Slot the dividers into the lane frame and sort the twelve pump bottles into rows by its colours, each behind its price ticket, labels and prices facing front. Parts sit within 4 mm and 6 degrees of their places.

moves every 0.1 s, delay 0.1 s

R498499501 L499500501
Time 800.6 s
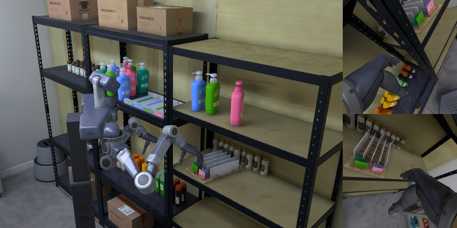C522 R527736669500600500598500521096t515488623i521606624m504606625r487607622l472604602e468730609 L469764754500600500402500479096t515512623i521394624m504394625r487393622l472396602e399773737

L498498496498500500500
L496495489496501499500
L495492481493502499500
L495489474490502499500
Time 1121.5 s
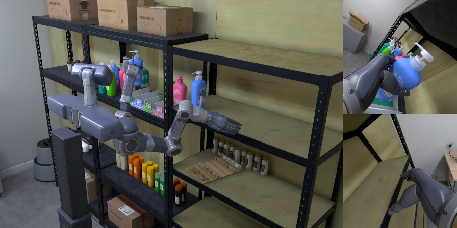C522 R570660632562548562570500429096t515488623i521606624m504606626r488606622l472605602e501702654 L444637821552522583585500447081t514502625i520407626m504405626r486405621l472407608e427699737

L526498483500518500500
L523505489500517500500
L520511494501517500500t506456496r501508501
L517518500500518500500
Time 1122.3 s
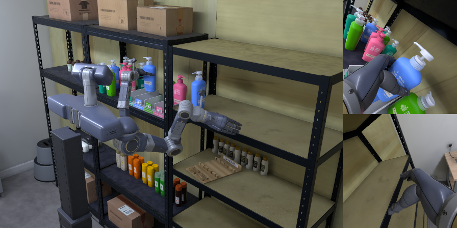C522 R570660632562548562571500429096t515488623i521606624m504606626r488606622l472605602e501702654 L465650817587522543544500410081t515502625i520407626m504405626r486405622l472407608e423710735

L509529513500515499500
L511524513501511500500
L512518513501507500500
L512511511
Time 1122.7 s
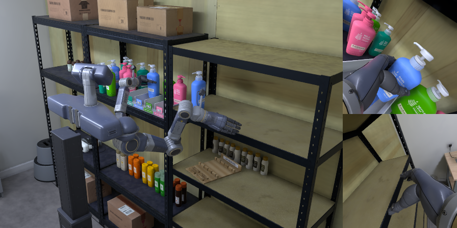C522 R570659632562548562571500429096t515488623i521606624m504606626r488606622l472605602e501702654 L470664824594522525526501403081t515502625i520407626m504405626r486405622l472407608e418715736

L509506508
L505501503
hold
hold
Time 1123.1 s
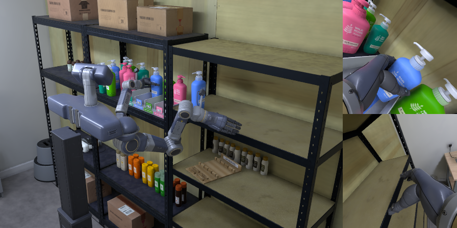C522 R570660632562548562571500429096t515488623i521606624m504606626r488606622l472605602e501702654 L475667827595522524524501403081t515502625i520407626m504405626r486405622l472407608e418714736

hold
Lt503456496i501524500r501506500
hold
hold
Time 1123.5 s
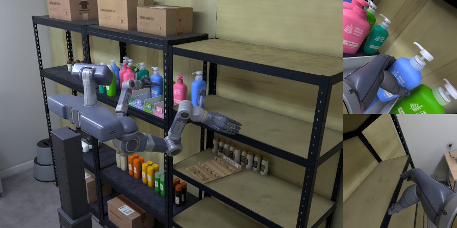C522 R570659632562548562571500429096t515488623i521606624m504606626r488606622l472605602e501702654 L474667827595522524524500403081t514502625i520407626m504405626r486405622l472407608e418714736

L499497497
hold
L498497497t505456496r501508501
hold
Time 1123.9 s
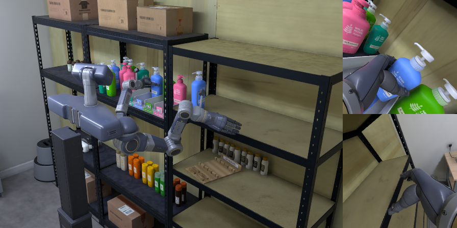C522 R570660632562548562571500429096t515488623i521606624m504606626r488606622l472605602e501702654 L474667827595522524524500403081t513501625i520407626m504405626r487405621l472407608e418714736

hold
L501499500499500500500
L505501503
L506502504499500500500t506456496m500510499r501507501
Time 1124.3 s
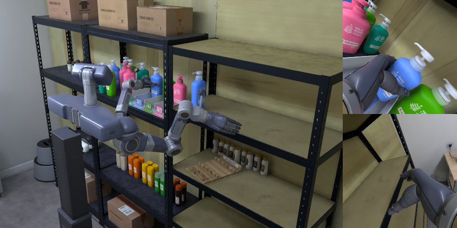C522 R570660632562548562571500429096t515488623i521606624m504606626r488606622l472605602e501702654 L475667828595522524524500403081t513502625i520407626m504405626r487405622l472407608e418713737

L505503504
L503503502499500500500
L501504500
L500503499
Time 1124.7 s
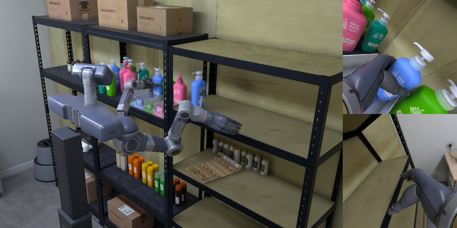C522 R570660632562548562571500429096t515488623i521606624m504606626r488606622l472605602e501702654 L478670830595523523524498403081t514502625i520407626m504405625r487405622l472407608e418713737

L499502498
hold
hold
hold
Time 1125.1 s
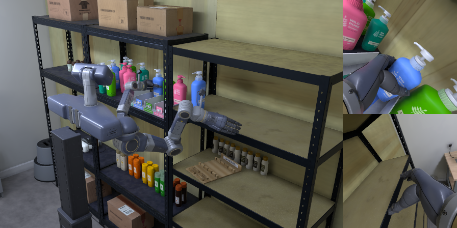C522 R570660632562548562571500429096t515488623i521606624m504606626r488606622l472605602e501702654 L478671830595523523524498403081t514502625i520407626m504405625r487405622l472407608e418713737

Lt498508498i500495500m500486499r500490499l500490495
Lt498512497i500492499m500482498r499485497
Lt497515495i500490498m500482497r500483496
Lt499510497i501489497m500487497r499489497l499492495
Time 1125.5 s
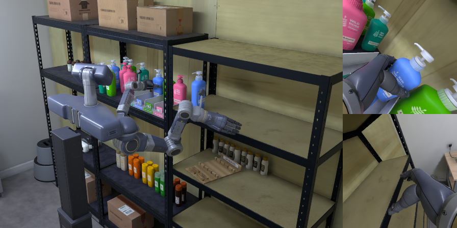C522 R570660632562548562571500429096t515488623i521606624m504606626r488606622l472605602e501702654 L478670830595522523524498403096t512509623i520401625m504392624r486394620l472400604e418713737

L500504500t501498501i501494499m500495500r500496500
L500503500t502492503m500499502r500499501
Li501498500m500503502
L499500499t501495501i500495498
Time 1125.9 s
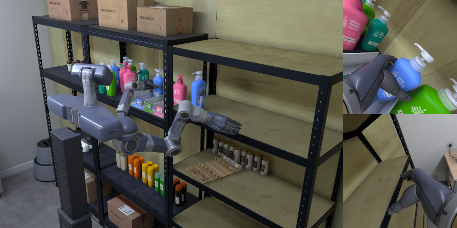C522 R570660632562548562571500429096t515488623i521606624m504606626r488606622l472605602e501702654 L478671830595523523524498403096t513510623i521393624m504385624r486387619l472396602e418713737

Li500496498
Lt500499500
hold
Ll499497498
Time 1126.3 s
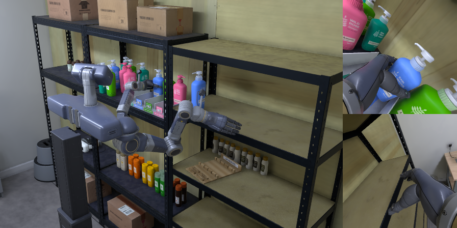C522 R570660632562548562571500429096t515488623i521606624m504606626r488606622l472605602e501702654 L478671830595523523524498403096t513506624i521392623m504387625r486387620l472396602e418713737

hold
Lr501500500
hold
L499500500
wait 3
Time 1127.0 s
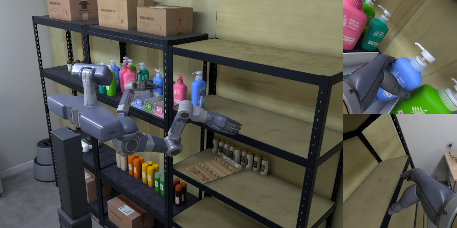C522 R570660632562548562571500429096t515488623i521606624m504606626r488606622l472605602e501702654 L478672830595523523524498403096t513506624i521393624m504387625r487387620l472395602e418713737

R500500498 L494499495
R500501497 L489498491
L483498488
L478498487
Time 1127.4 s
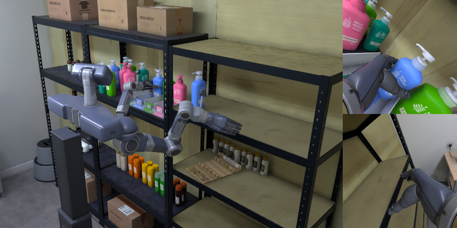C522 R570660631562548562571500429096t515488623i521606624m504606626r488606622l472605602e501702654 L474671827595523523524498403096t513506624i521393624m504387625r487387620l471395602e417716735

L476496487502502501500
L477493486504504503500
L478489483506507505500
L481484479507509507500
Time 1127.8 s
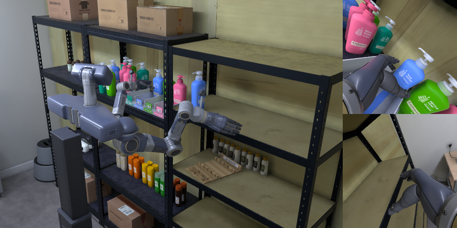C522 R570660631562548562571500429096t515488623i521606624m504606626r488606622l472605602e501702654 L464669821595525519519505402096t513506624i521393624m504387625r487387620l471395602e413719736

L485480475509511508500
L491477473510512509500
L499476473510511509500
L507475474510511509500
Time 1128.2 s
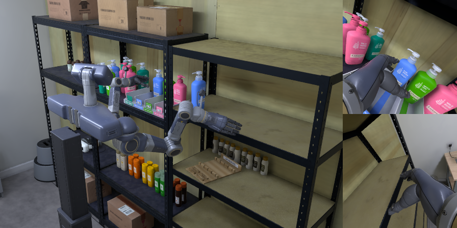C522 R570660631562548562571500429096t515488623i521606624m504606626r488606622l472605602e501702654 L460660809593536508501520402096t513506624i521393624m504387625r487387620l471395602e410716741

R500500499 L512474474511512509500
L514474474511512509500
L515474474510512509500
L515473474510512509500
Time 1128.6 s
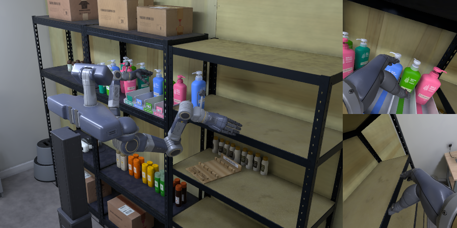C522 R571660631562548562571500429096t515488623i521606624m504606626r488606622l472605602e501702654 L466649798588548499479535408096t513506624i521393624m504387625r487387620l471395602e412707746

L515473473511512508500
L514474473510512508500
L514475475509511507500
L513477477509510506500
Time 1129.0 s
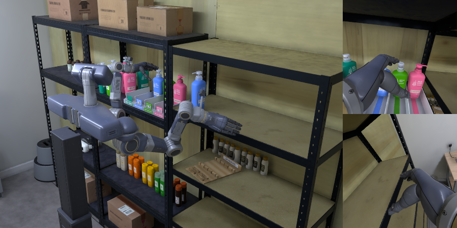C522 R570660631562548562571500429096t515488623i521606624m504606626r488606622l472605602e501702654 L473638786580560492459544420096t513506624i521393624m504387625r487387620l471394601e414694749

L511480480508509506500
L509483483507507505500
L506487487505506503500
L504491491504504502500
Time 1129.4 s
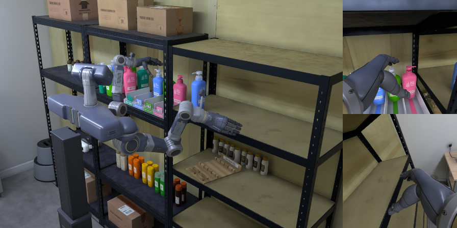C522 R571660631562548562571500429096t515488623i521606624m504606626r488606622l472605602e501702654 L477631779574567490446549431096t513506624i521393624m504387625r487387620l471394601e416686750

L501495495502502502500
hold
hold
hold
L499499499
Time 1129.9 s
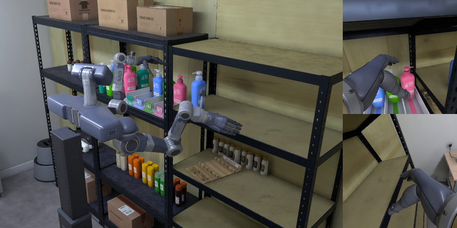C522 R570660631562548562571500429096t515488623i521606624m504606626r488606622l472605602e501702654 L478630778572568490444549433096t513506624i521393623m504387625r487387620l471394601e416684751

hold
R500500497
hold
hold
hold
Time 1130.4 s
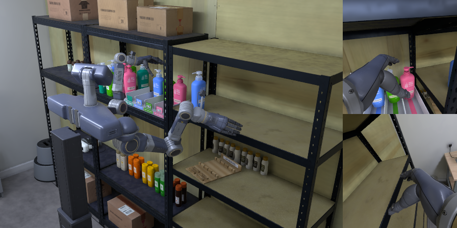C522 R571660631562548562571500429096t515488623i521606624m504606626r488606622l472605602e502702654 L478630778572568490444549433096t513506624i521392623m504387625r487387620l471394601e417684750

hold
B500505500
B500512500
B500520499
B500527500
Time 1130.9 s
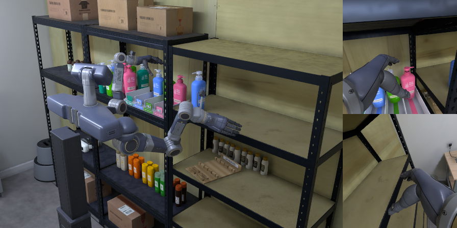C522 R569661633562548562570500429096t515488623i521606624m504606626r488606622l472605602e498702657 L476630780572568490444549433096t513506624i521392623m504387625r487387620l471394601e413684754

B500534500
B500540500
B500546499
B500550499
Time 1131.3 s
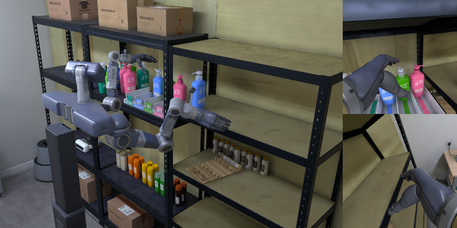C522 R556660647562548562570500429096t515488623i521606624m504606626r488606622l472605602e486702670 L463630794572568490444549433096t513506624i521392623m504387625r487387620l471394601e401684767

B500554499
B499557500
B499560500
B500562499
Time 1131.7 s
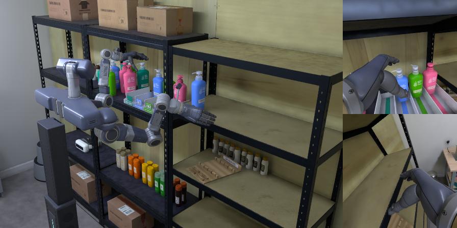C522 R539660665562548562570500429096t515488623i521606624m504606626r488606622l472605602e469702689 L447630812572568490444549433096t513506624i521392623m504387625r487387620l471394601e385684786

B500564499
B500564500
B500563500
B500561499
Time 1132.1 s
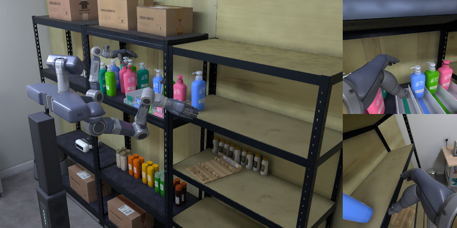C522 R519660687563548561570500429096t515488623i521606624m504606626r488606622l472605602e450702710 L427630834572568489444549433096t513506624i521392623m504387625r487387620l471394601e366684807

B500559499
B500556499
B500551500
B500547500
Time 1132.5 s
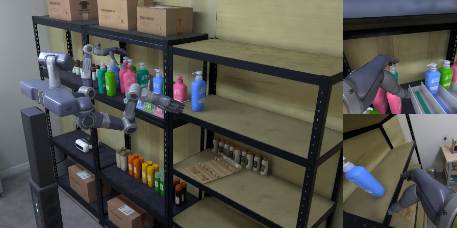C522 R502660705563548561570500429096t515488623i521606624m504606626r488606622l472605602e433702728 L410630853573568489444549433096t513506624i521392623m504387625r487387620l471394601e349684825

B500542500
B500536499
B500529499
B500523500
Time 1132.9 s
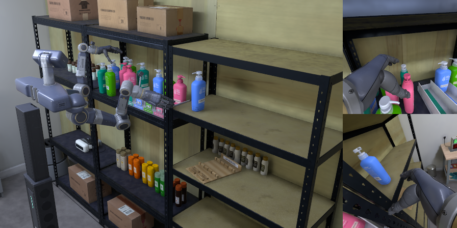C522 R491660718563548561570500428096t515488623i521606624m504606626r488606622l472605602e422702740 L399630865573568489444549433096t513506624i521392623m504387625r487387620l471394601e338684838

B500516500
B500508500
hold
hold
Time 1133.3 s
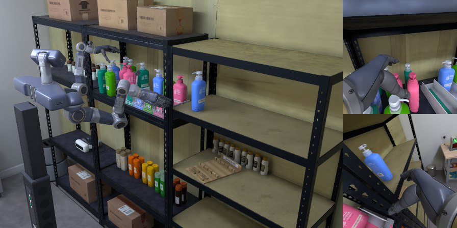C522 R488660721563548561570500428096t515488623i521606624m504606626r488606622l472605602e419702744 L396630868573568489444549433096t513506624i521392623m504387625r487387620l471394601e335684841

hold
hold
hold
hold
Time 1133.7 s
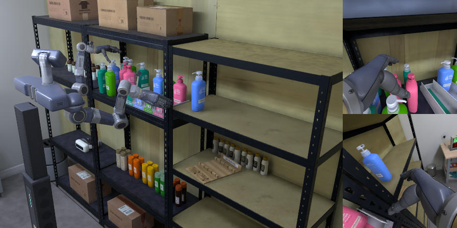C522 R489660720563548561570500428096t515488623i521606624m504606626r488606622l472605602e419702744 L397630867572568489444549433096t513506624i521392623m504387625r487387620l471394601e335684841

hold
Lt500501500i498498499m500515501r500507502l500499500
Lt501503500i496500500m501547491r500537501l501517507
Lt501505499i495502500m502563468r502567477l505549502
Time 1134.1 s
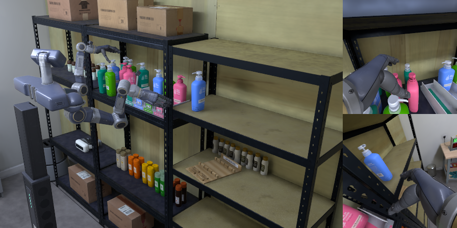C522 R488660720563548561570500428096t515488623i521606624m504606626r488606622l472605602e419702744 L397630868572568489444549433094t514508624i519392623m504405625r487398622l471397603e335684841

Lt502505499i496502500m502552452r503563451l508565476
Lt501503499m502525460r505536451l506548455
Lr502507470l505519457
Lm500501493r500500488l501502480
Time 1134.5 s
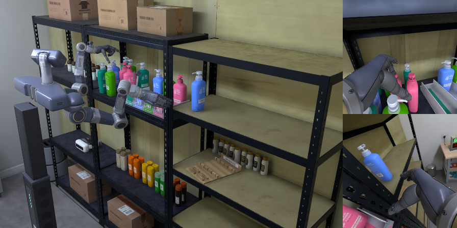C522 R488660720563548561570500428096t515488623i521606624m504606626r488606622l472605602e419702744 L397630868572568489444549433072t515512623i515394623m506456577r490460572l478461567e335684841

Lm500500497l501500494
Lr500500496l500500497
Ll500500498
hold
hold
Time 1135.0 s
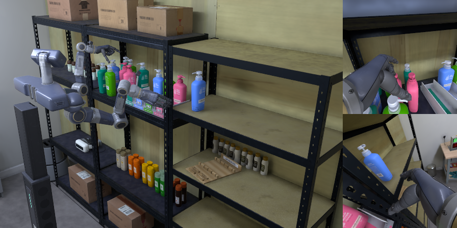C522 R488660720563548561570500428096t515488623i521606624m504606626r488606622l472605602e419702744 L397630868572568489444549433072t515512623i515394623m506456574r490460566l479461560e335684841

hold
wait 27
R503499494 L501502496502503501500t500496501i500504501
R508499488 L503504493503506502500t500485502i500517502
R513500483 L505507490504509503500t500490503i500512503l500500499
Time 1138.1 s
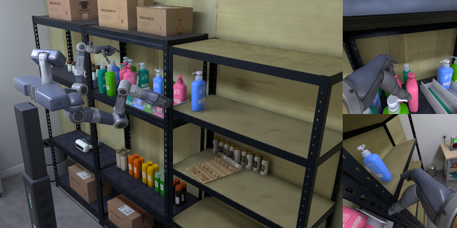C522 R490660718563548561570500429096t515488623i521606624m504606626r488606622l472605602e421702742 L398631867571570487440550437065t515508624i515400625m506456574r490460566l479461560e335684841

R516500481 L507509487506511504500t500478503i500522503m500500498r500500498l501499498
R515499481 L509511486507513505500t500498500i500504500m501500500r499500500l501500500
R513499483 L510512485507514506500t500496498i500499499m500500501r500500501
R510499486 L509512484507515506500i500494498m500500501l500500501
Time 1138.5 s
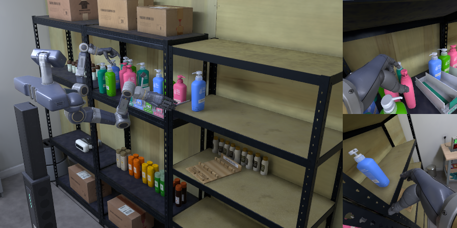C522 R497660710563548561570500429096t515488623i521606624m504606626r488606622l472605602e425699737 L402636860562576482426550455046t515496626i515413626m507456574r490460566l479461560e336684840

R507498490 L509513484508515506500t500495500i500508500m500500499r500500499l500500499
R503499494 L509513484508515506500t501476499i502529497m500500497r500500497l500500498
L509513483508516506500t500501500i500499500m500500501r499500500l500500499
L510512484508516506500t500506499m500500501r500500501l500500501
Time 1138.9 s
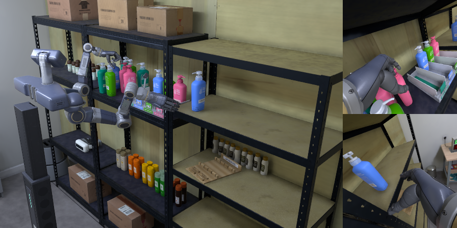C522 R500660707563548561570500429096t515488623i521606624m504606626r488606622l472605602e427698735 L406643853550584478413546481024t515482625i516429625m506456573r490460564l479461558e338683839

L510513484508515506500
L510513483507515506500
L509513483507515506500i500499500
L509513483508515506500
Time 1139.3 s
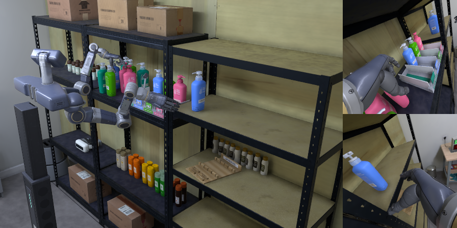C522 R500660707563548561570500428096t515488623i521606624m504606626r488606622l472605602e426698736 L411649846536591479408538507047t515495624i515411626m506456574r490460566l479461560e341680837

L510513482508516506500
L511514482507516506500
L511516481507515506500
L512518480507515506500
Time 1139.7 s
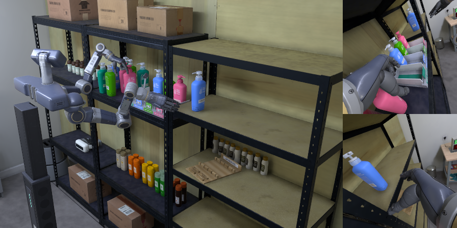C522 R500660707563548561570500428096t515488623i521606624m504606626r488606622l472605602e426698736 L416656838522596483410527534047t515496624i515411626m506456574r490460566l479461560e345676834

L513520478508515506500
L514523475508515506500
L514525474507515506500
L514526475507514506500
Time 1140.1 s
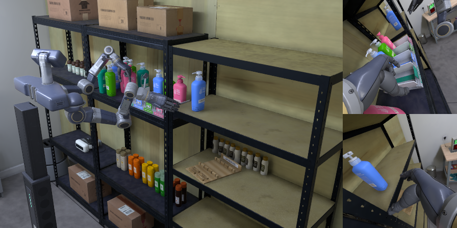C522 R500660707563548561570500428096t515488623i521606624m504606626r488606622l472605602e426698736 L422667828510599490419513557047t515496624i515411626m506456574r490460566l479461560e351675828

L514525477507513505500
L511522479506511504500
L508519483504509504500
L504518490502506502500
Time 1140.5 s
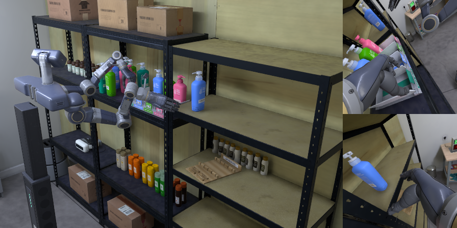C522 R500660707563548561570500428096t515488623i521606624m504606626r488606622l472605602e426698736 L428677819501600499430502571047t515496624i515411626m506456574r490460566l479461560e355675822

L501515495501503500500
L498508499
L497502500500500500500
hold
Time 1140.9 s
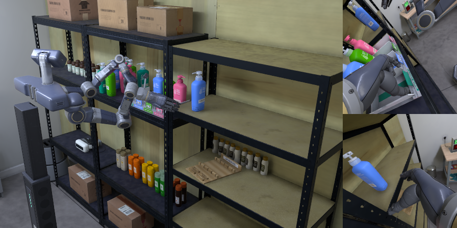C522 R500660707563548561570500428096t515488623i521606624m504606626r488606622l472605602e426698736 L428681818500600500432501573047t515496624i515411626m506456574r490460566l479461560e356678822

L498499499
hold
hold
L497499500
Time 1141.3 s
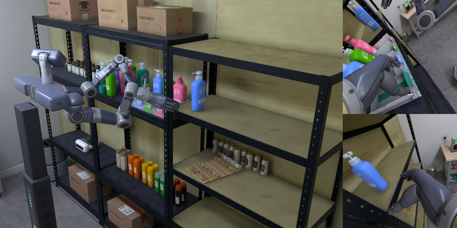C522 R500660707563548561570500428096t515488623i521606624m504606626r488606622l472605602e426698736 L429681817500600500432501573047t515496624i515411626m506456574r490460566l479461560e356678821

R497498501 L496499501
hold
hold
hold
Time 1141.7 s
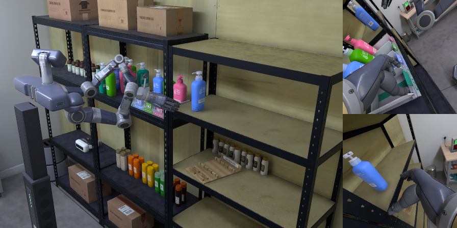C522 R500660707563548561570500428096t515488623i521606624m504606626r488606622l472605602e426698736 L428681818500600499431501573047t515496624i515411626m506456574r490460566l479461560e356678822

R498499500
L498503499
L499509500
L499513500501500500500
L498514500
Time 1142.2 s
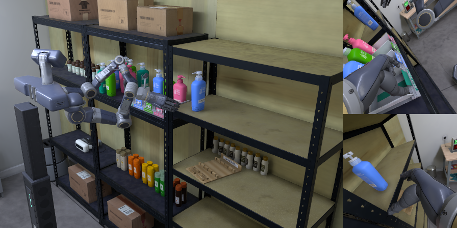C522 R500660707563548561570500428096t515488623i521606624m504606626r488606622l472605602e426698736 L429685818500600500432500573047t515496624i515411626m506456574r490460566l479461560e356681822

L497512500
L497509500
L498506500
hold
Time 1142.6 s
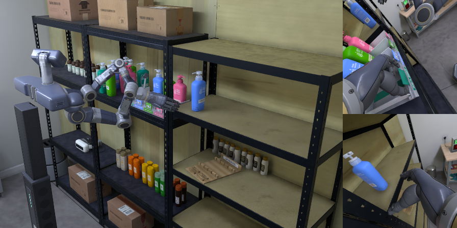C522 R500660707563548561570500428096t515488623i521606624m504606626r488606622l472605602e426698736 L429689817500600500431500573047t516495624i515411626m506456574r490460566l479461560e355684822

hold
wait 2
Lt498500500
Lt499491500i500507500
Lt499489500i500511500
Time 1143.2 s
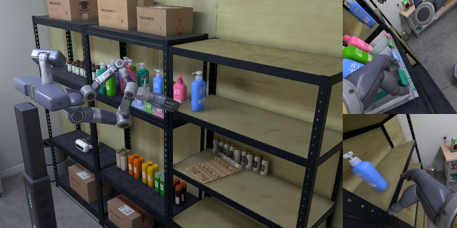C522 R500660707563548561570500428096t515488623i521606624m504606626r488606622l472605602e426698736 L429689818500600501431500573045t516494624i515412626m506456574r490460566l479461560e355685822

Lt500498500i499500500
Lt500494500i500505500m500500499r500500499l500500499
Lt500490499i500509499m500500497r500500497l501500497
Lt500488499i501512499
